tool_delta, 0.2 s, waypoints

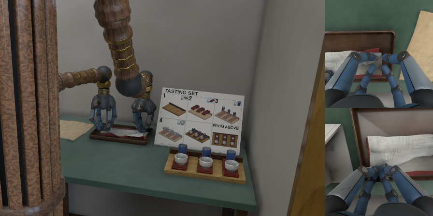R -68 589 1564, 0 100 0, -57 0 82, 0, tips 0 -8 179, 11 0 180, 0 7 181, -11 0 180. L -275 573 1529, 1 100 0, -81 0 -58, 32, tips 0 26 179, 26 0 179, 0 -25 179, -26 0 179. Base. Camera 617, 2 28 96, 100 -6 0

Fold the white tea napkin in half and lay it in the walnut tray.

R500500502500500500500t500530479i458500465m500457466r542500466 L501499510500500500501t500500500i500499500m500500500r500500500 B500500500
